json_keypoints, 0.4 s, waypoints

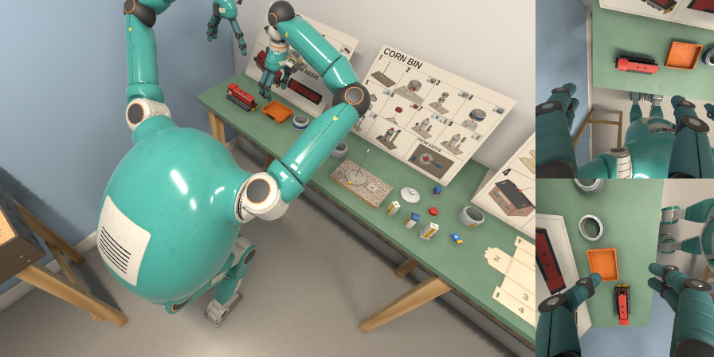R 443 -2 1021, 1 1 -100, -100 8 -1, 65, tips 0 -42 145, 12 40 146, -12 41 146. L 458 224 1096, 0 0 -100, 0 -100 0, 126, tips 0 75 145, 12 -74 147, -12 -74 147. Base. Camera -214 -462 1588, 49 35 -80, 62 -78 4
{"right": {"points": [442.5, -3.4, 1140.6, 485.8, -5.8, 1020.8, 400.8, 0.9, 1020.3], "thumb": [0.0, -41.8, 145.3], "index": [11.5, 40.5, 146.4], "middle": [-11.5, 40.5, 146.4]}, "left": {"points": [458.0, 224.0, 1216.4, 457.8, 150.7, 1096.5, 457.6, 296.8, 1096.3], "thumb": [0.0, 75.1, 145.4], "index": [11.5, -74.1, 146.5], "middle": [-11.5, -74.1, 146.5]}, "base": [0.0, 0.0, 0.000]}

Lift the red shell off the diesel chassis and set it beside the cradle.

{"right": {"points": [439.8, -3.9, 1141.4, 483.4, -6.3, 1021.8, 398.2, 0.3, 1021.1], "thumb": [0.0, -41.2, 145.3], "index": [11.5, 40.6, 146.8], "middle": [-11.5, 40.6, 146.8]}, "left": {"points": [455.6, 222.9, 1217.5, 455.7, 149.7, 1097.5, 455.5, 295.8, 1097.4]}, "base": [21.1, 7.4, -0.021]}
